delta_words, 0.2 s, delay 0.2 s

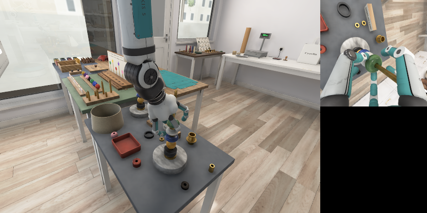R 58 321 471, 40 84 36, 83 -17 -53, 52, tips 0 -31 146, 41 -14 147, 26 34 147, -16 24 147, -47 -16 146. Base. Camera 528, 2 48 88, 100 -4 0

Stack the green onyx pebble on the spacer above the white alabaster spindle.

R right 0 open 4t500499499i502499500m501502500r499501499l498499500
